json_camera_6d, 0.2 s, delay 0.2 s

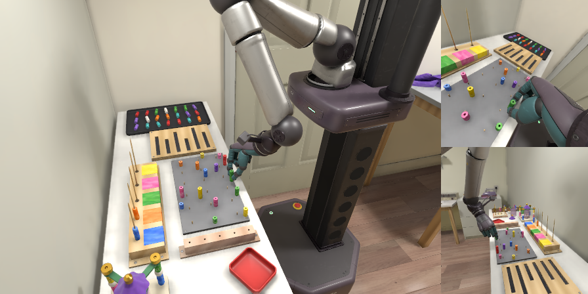R 36 81 857, -29 86 42, -48 -51 71, 1, tips 15 34 124, 16 57 126, 6 44 69, -10 40 61, -21 40 56. Base. Camera 611, -1 -81 -59
{"arm": {"position": [0.036, 0.081, 0.857], "rotation": [-0.827, -0.001, -0.562, -0.483, -0.510, 0.712], "gripper": 0.001, "thumb": [0.015, 0.034, 0.124], "index": [0.016, 0.057, 0.126], "middle": [0.006, 0.044, 0.069], "ring": [-0.010, 0.040, 0.061], "little": [-0.021, 0.040, 0.056]}, "base": [0.000, 0.000, 0.000]}

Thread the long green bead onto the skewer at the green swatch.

{"arm": {"position": [-0.005, 0.039, 0.809], "rotation": [-0.827, -0.002, -0.562, -0.482, -0.510, 0.712], "gripper": 0.000, "thumb": [0.015, 0.042, 0.122], "index": [0.017, 0.048, 0.123], "middle": [0.006, 0.044, 0.065], "ring": [-0.010, 0.041, 0.058], "little": [-0.021, 0.040, 0.054]}, "base": [0.000, 0.000, 0.000]}
